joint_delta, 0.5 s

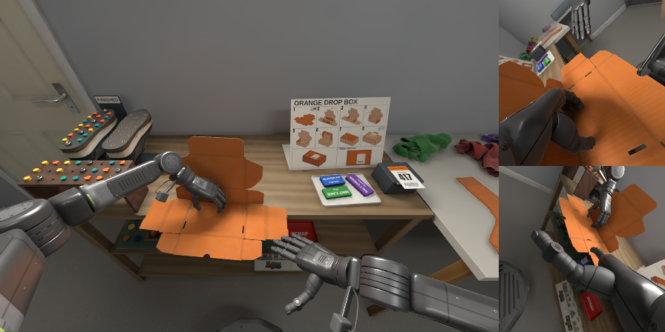R joints 18 64 -56 144 27 -56 31, 259 -143 841, 2 3 -100, 71 70 3, 96, tips 120 32 42, 26 143 97, 4 154 102, -18 144 98, -39 125 83. L joints 65 39 -78 77 105 -64 -68, 484 147 822, -1 2 -100, 8 100 2, 60, tips 15 -10 125, 21 -84 125, 4 -85 126, -12 -85 121, -26 -83 111. Torso joints 312. Base. Head 0 42. Camera 88 0 1408, 73 0 -69, 0 -100 0

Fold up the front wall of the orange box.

R452289448473295336572500i501501499m500502497r501500500l500500500 L507470508440507482472501t500500500i500500500m500500500r500500500l499497499 B500500500
